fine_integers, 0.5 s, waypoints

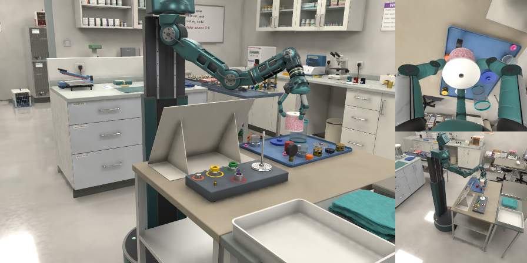R 483 411 199, 0 0 -100, -100 2 0, 68, tips 0 -42 150, 37 21 150, -37 21 149. Base. Camera 1700 -431 508, -91 31 -26, 32 95 1
48271,41066,19929,21934,-22452,-27,6786,0,-4161,14965,3686,2128,14963,-3682,2126,14939,0,0,0

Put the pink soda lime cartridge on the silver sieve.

55588,29228,23797,14528,-27799,103,5337,0,-3047,14668,2250,1265,14559,-2139,1217,14538,-1,0,-2
